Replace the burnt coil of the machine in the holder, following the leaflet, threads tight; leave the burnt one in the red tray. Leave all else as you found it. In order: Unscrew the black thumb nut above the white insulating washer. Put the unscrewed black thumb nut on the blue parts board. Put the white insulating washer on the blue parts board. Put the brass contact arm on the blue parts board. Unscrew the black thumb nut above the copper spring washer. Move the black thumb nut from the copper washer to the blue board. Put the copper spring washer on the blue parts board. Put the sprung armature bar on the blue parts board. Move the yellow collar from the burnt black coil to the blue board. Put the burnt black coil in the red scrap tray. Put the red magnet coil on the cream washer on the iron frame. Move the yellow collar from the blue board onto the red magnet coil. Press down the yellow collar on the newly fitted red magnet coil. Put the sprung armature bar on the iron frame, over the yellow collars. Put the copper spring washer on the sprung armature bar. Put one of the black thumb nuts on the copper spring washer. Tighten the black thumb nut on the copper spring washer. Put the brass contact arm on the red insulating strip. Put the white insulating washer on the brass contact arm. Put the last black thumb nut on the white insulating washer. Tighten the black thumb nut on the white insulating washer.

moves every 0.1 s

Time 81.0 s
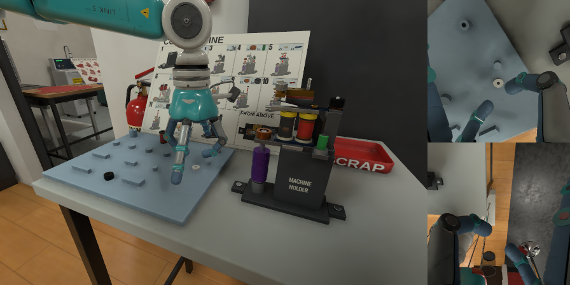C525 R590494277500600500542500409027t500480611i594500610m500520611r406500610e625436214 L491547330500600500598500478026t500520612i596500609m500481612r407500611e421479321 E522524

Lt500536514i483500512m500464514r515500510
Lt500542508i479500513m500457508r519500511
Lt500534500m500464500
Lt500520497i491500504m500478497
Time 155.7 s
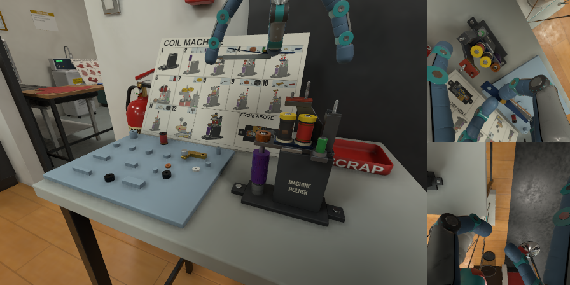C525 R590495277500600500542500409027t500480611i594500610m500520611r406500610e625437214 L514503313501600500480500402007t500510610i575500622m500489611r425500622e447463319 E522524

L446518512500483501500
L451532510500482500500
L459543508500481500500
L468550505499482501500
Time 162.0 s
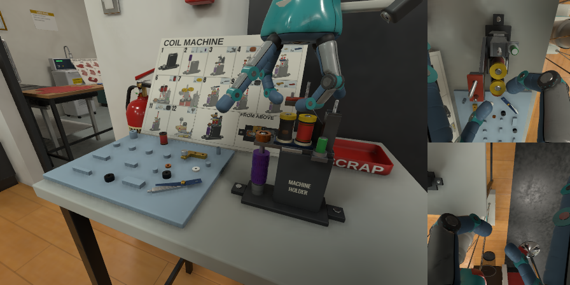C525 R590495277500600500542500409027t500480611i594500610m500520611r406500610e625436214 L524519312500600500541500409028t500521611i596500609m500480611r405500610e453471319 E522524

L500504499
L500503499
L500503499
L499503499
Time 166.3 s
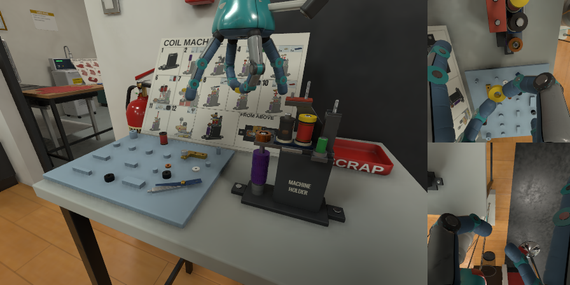C525 R590495277500600500542500409027t500480611i594500610m500520611r406500610e625436214 L507517328500600499527499404016t500515611i577500621m500486611r422500621e438471321 E522524

L460521540501514500500i504500498m500503498r496500498
L461524539500515500500i504500498
L463528537500515500500r497500499
L464531536501514500500
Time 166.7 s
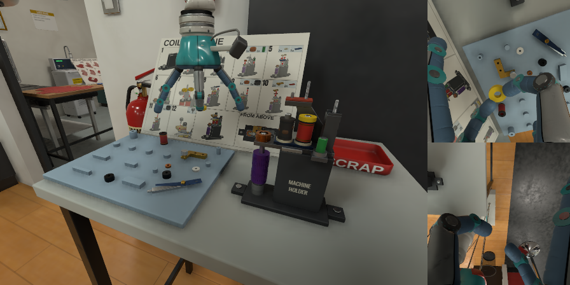C525 R590495277500600500542500409027t500480611i594500610m500520611r406500610e625436214 L491529345500600499505499400016t500515611i581500619m500486610r418500619e424477321 E522524

L468533532501512500500i502500499r499500499
L473534526501510500500r499500499
L481533518501507500500
L489531510500505500500m500502499
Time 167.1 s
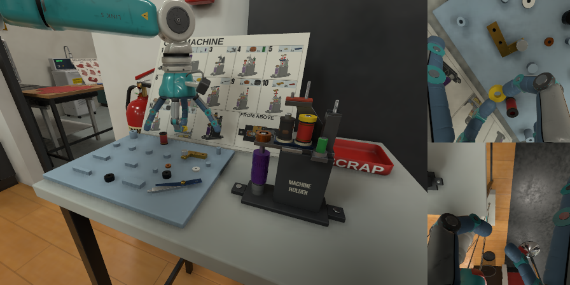C525 R590495277500600500542500409027t500480611i594500610m500520611r406500610e625436214 L480542355500600500493500400016t500515611i583500618m500486610r417500618e418483320 E522524

L495525504500503500500
L498518500
L500509499
hold
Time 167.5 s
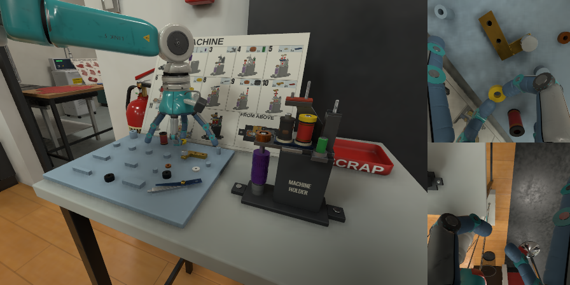C525 R590495277500600500542500409027t500480611i594500610m500520611r406500610e625436214 L479551356500600500490500401016t500515611i583500618m500486611r417500618e419488319 E522524

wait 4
L500497499
hold
hold
hold
L499499499i502500499m500502499r499500499
L499500499r498500499
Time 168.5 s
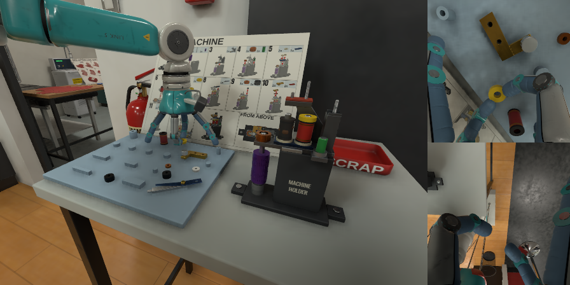C525 R590495277500600500542500409027t500480611i594500610m500520611r406500610e625436214 L479551356500600500490500400016t500515611i583500618m500486611r417500618e419488319 E522524

L499501499i502500499
L499503499i502500499r498500499
L500504499
L500505499
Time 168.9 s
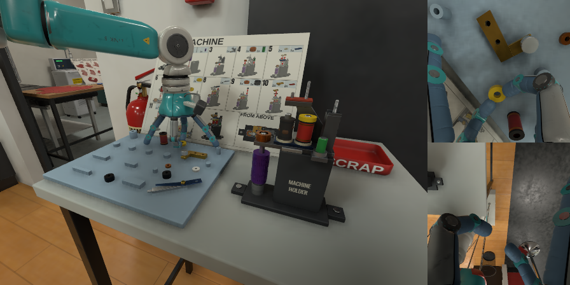C525 R590495277500600500542500409027t500480611i594500610m500520611r406500610e625436214 L479552356500600500490500400016t500515611i586500617m500485611r414500617e419488319 E522524

L500504499t500499499
L500504499i501500499r499500499
L499505499m500501499
L499498499
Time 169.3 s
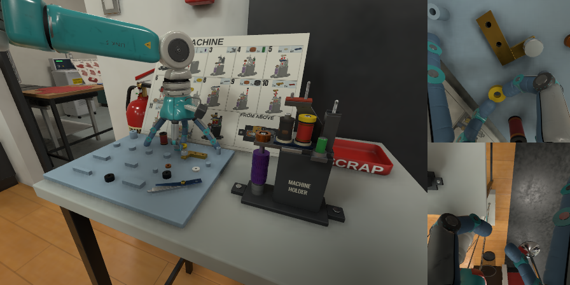C525 R590495277500600500542500409027t500480611i594500610m500520611r406500610e625437214 L479554356500600500490500400016t500515611i587500616m500486611r412500615e419489319 E522524

Lt500498499i501500499r500500501
Lm500502500r499500500
hold
Lr499500499
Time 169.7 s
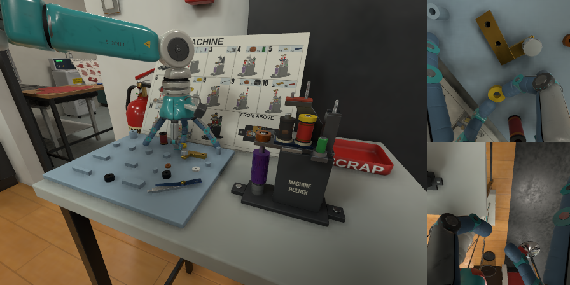C525 R590495277500600500542500409027t500480611i594500610m500520611r406500610e625437214 L479554356500600500490500400016t500515611i588500615m500485611r411500615e419489319 E522524

Lr498500498
R498498500 L500499500r499500499
R490494504 L500500500t500499500m500501500
R479491510 L500501499t500501500m500499500r501500501
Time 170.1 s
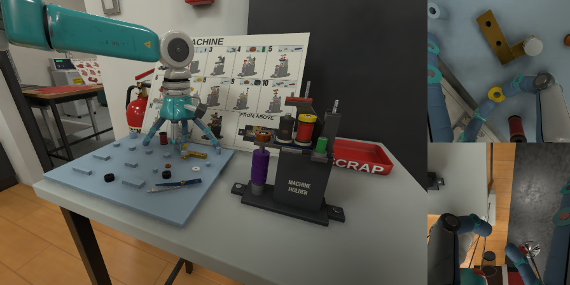C525 R588495278500600500542500409027t500480611i594500610m500520611r406500610e624436216 L479554356500600500490500400016t500515611i588500615m500485612r410500614e419489319 E522524

R467493516 Lt500502500m500498500
R459498520 L499499499t500504500m500496500r501500501
R454502524 L499493499t500505500m500495500
R450505526e466494540 L498485500
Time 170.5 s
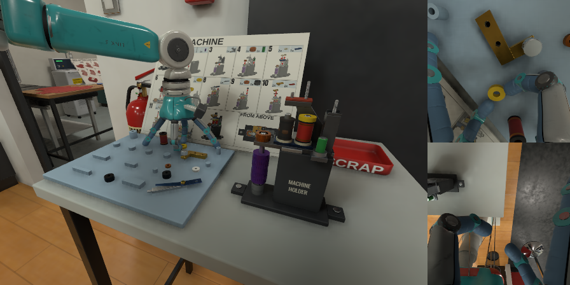C525 R574493286500600500542500409027t500480611i594500610m500520611r406500610e615434230 L479554356500600500490500400021t500517611i588500614m500483612r410500614e419489319 E522524

R448507526 L493477503500495499500i502500499m500497500r499500499
R447507526 L485472506500488499500i505500497r496500497
R448509526 L477474509500484500500i506500496m500499499r495500496
R449511526 L474479510500484500500i505500496r495500496
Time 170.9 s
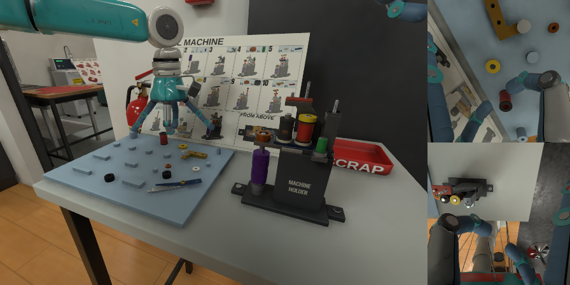C525 R548498299500600499542499409027t500480611i594500610m500520611r406500610e598434247 L473543359501600500505500400027t500520611i593500611m500479612r407500612e414484319 E522524

R453513524501501500500 L480491508500489501500r497500497
R456513522 L488504504500494501500r498500498
R464514518501500500500 L495506501500498500500i501500499r498500498
R471516514 Lr498500498
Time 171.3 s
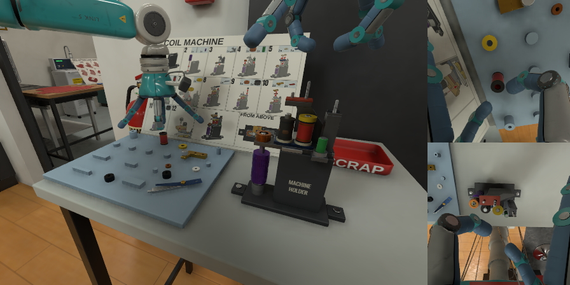C525 R531503308500600499541499409027t500480611i594500610m500520611r406500610e580440258 L467543361500600500516500401028t500520611i595500609m500479611r406500611e410483318 E522524

R482516509 L500499499r497500497
R491516504 Li501500499
R497509500 Li502500498
R499502499
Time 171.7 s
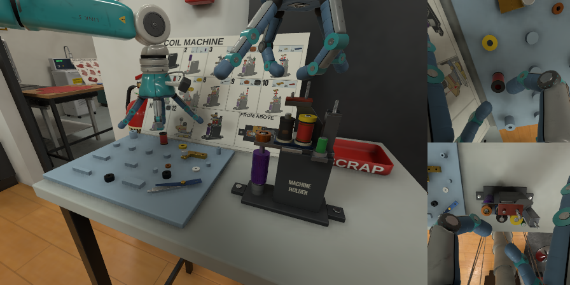C525 R524511312500600500541500409027t500480611i594500610m500520611r406500610e575444262 L467543361500600500516500401028t500520611i595500610m500479611r406500611e410483318 E522524

R500499499
hold
hold
hold
R501506497
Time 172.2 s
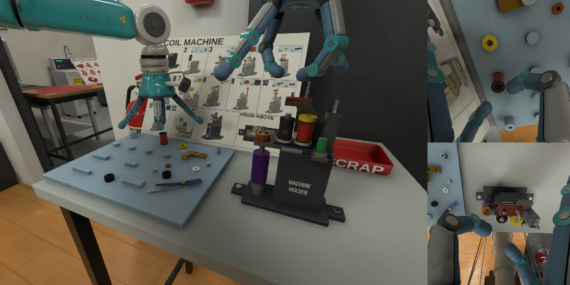C525 R524511312500600500542500409027t500480611i594500610m500520611r406500610e575444262 L467543361500600500516500401028t500520611i595500610m500479611r406500611e410483318 E522524

R502512496
R502514496
R501511498
R500505499
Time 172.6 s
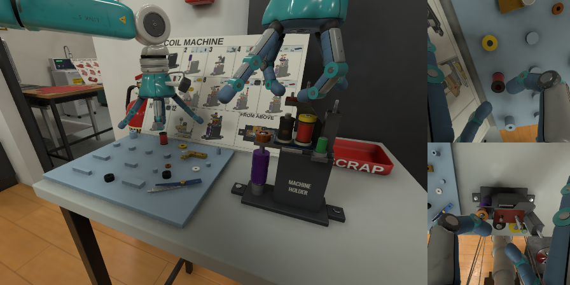C525 R525517311500600500541500409027t500480611i594500610m500520611r406500610e577446262 L467543361500600500516500401028t500520611i595500610m500479611r406500611e410483318 E522524

hold
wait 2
R500500499
hold
R500502499
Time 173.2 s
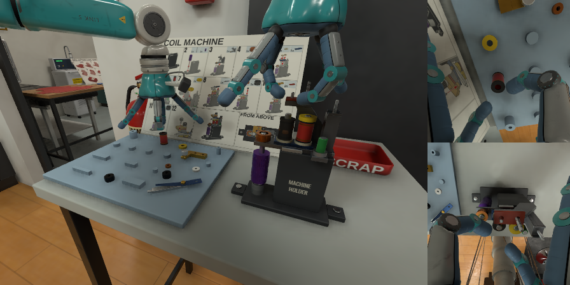C525 R525518311500600500542500409027t500480611i594500610m500520611r406500610e577447262 L467543361500600500516500401028t500520611i595500610m500479611r406500611e410483318 E522524

R499503499e498499500
R499504498
R500504499
R500504499
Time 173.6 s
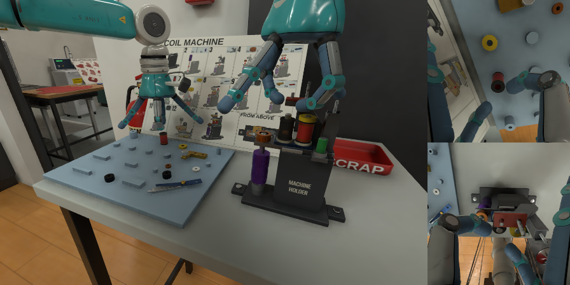C525 R525520310500600500542500409027t500480611i594500610m500520611r406500610e576447263 L467543361500600500516500401028t500520611i595500610m500479611r406500611e410483318 E522524

R500504499
R499504499
R499504499
R500504499
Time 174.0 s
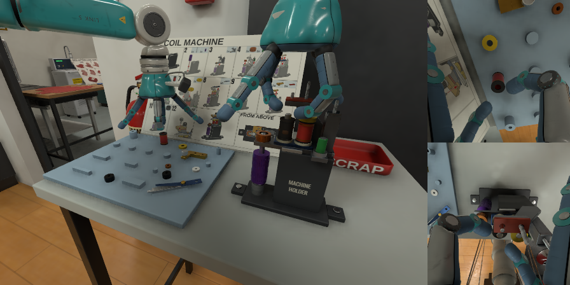C525 R525522311500600500542500409027t500480611i594500610m500520611r406500610e576448263 L467543361500600500516500401028t500520611i595500610m500479611r406500611e410483318 E522524

R500504499
R500504499
R500504499
R500504499
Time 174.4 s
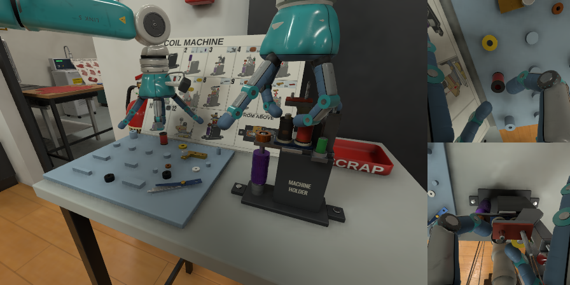C525 R525525310500600500542500409027t500480611i594500610m500520611r406500610e576449264 L467543361500600500516500401028t500520611i595500610m500479611r406500611e410483318 E522524

R500503499
R500501499
hold
hold
Rt500504500i502500498m500495500r498500498
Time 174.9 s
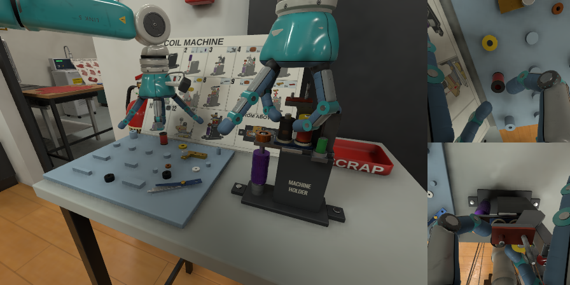C525 R525526310500600500542500409027t500480611i594500610m500520611r406500610e576450264 L467543361500600500516500401028t500520611i595500610m500479611r406500611e410483318 E522524

Rt500505500
Rt500505500m500495500
Rt500504500m500495500
Rt500501499i502500498m500497499r498500498
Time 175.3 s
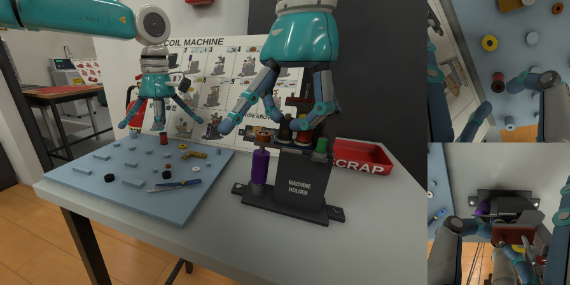C525 R525526310500600500542500409016t500485612i594500611m500515612r406500610e576450264 L467543361500600500516500401028t500520611i595500610m500479611r406500611e410483318 E522524

Rt500502497i500500499m500495496r500500499
Rt500503497i497500503m500494495r503500503
Rt500504497i495500504m500493496r505500504
Rt500504498i495500504r505500504
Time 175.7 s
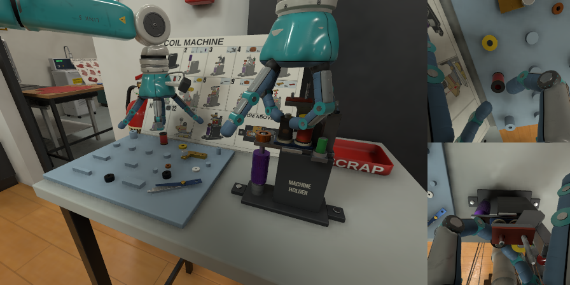C525 R525526310500600500542500409015t500485610i590500614m500513610r410500614e576450264 L467543361500600500516500401028t500520611i595500610m500479611r406500611e410483318 E522524

Ri495500503r505500503
Ri496500503r504500503
Rt500505498i497500502r503500502 Lr497500498
Ri496500503r504500503 L499499499m500501500r497500497
Ri498500501m500493496r502500501 L498500500
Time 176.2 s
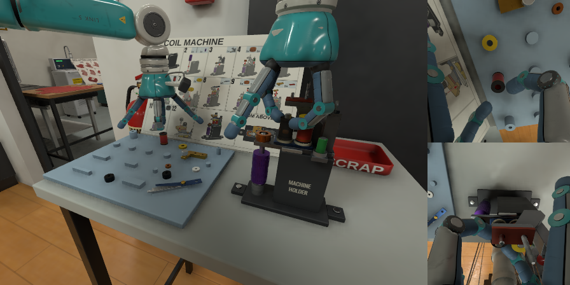C525 R525526310500600500542500409015t500486611i585500618m500513611r415500618e576450264 L467543361500600500516500401028t500520611i595500610m500479611r405500610e410483318 E522524

Rt500505497 L498502500r499500499
Ri501500500 L499503499
Rr498500498 L500503499
L500503499
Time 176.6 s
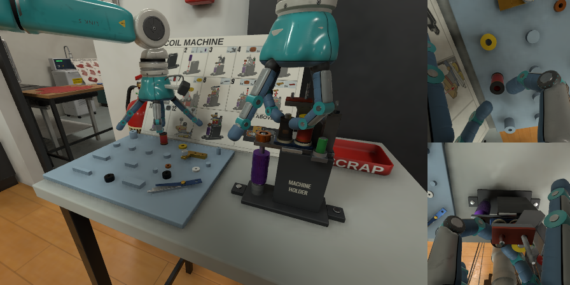C525 R525526310500600500542500409014t500486611i582500619m500513611r420500620e576450264 L467545361500600500516500401027t500520611i595500610m500480611r404500608e410484318 E522524

Ri501500499m500492495 L500503499
Ri498500501 L500503499
Rt500505496 L500503499
Ri497500502 L500503499
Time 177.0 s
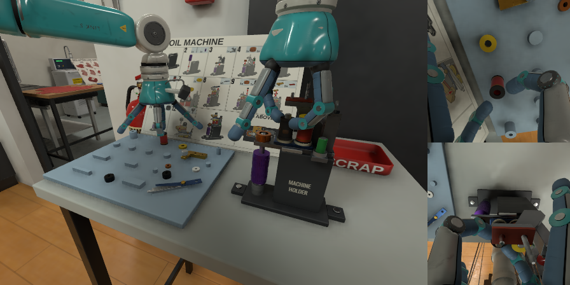C525 R525526310500600500542500409014t500486611i583500619m500513611r420500621e576450264 L467547361500600500516500401027t500520611i595500610m500480611r404500609e410485318 E522524

L500503499
L500503499
L499504499
Ri501500499 L499503499
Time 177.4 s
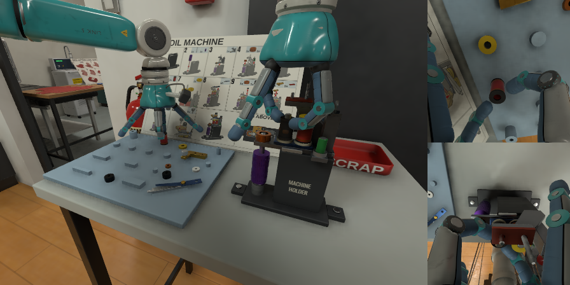C525 R525526310500600500542500409014t500486611i581500620m500513611r420500621e576450264 L467549361500600500516500401027t500520611i595500610m500480611r404500609e411486318 E522524

L500501499
hold
Ri498500501
hold
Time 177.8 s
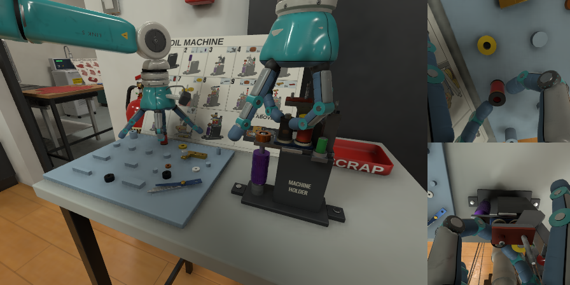C525 R525526310500600500542500409014t500486611i581500619m500513611r420500621e576450264 L467550361500600500516500401027t500520611i595500610m500480611r404500609e411486318 E522524

Lt500496500m500504500
hold
Lt500496500m500505500
Lt500496500m500505500
